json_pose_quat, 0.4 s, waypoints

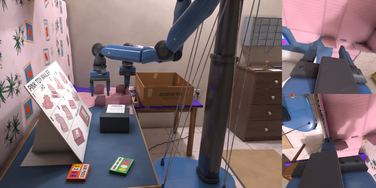R 420 -136 67, 2 0 -100, 100 1 2, 3. L 582 50 84, 0 0 -100, -100 -2 0, 70. Base. Camera 593 1256 467, -18 -94 -30, -98 18 3
{"right": {"position": [0.420, -0.136, 0.067], "rotation": [0.005, 0.705, 0.709, 0.007], "gripper": 0.003}, "left": {"position": [0.582, 0.050, 0.084], "rotation": [0.001, 0.716, -0.698, 0.000], "gripper": 0.070}, "base": [0.000, 0.000, 0.000]}

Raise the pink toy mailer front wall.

{"right": {"position": [0.418, -0.137, 0.052], "rotation": [0.001, 0.711, 0.704, 0.000], "gripper": 0.000}, "left": {"position": [0.577, 0.050, 0.040], "rotation": [0.001, 0.713, -0.702, 0.000]}}
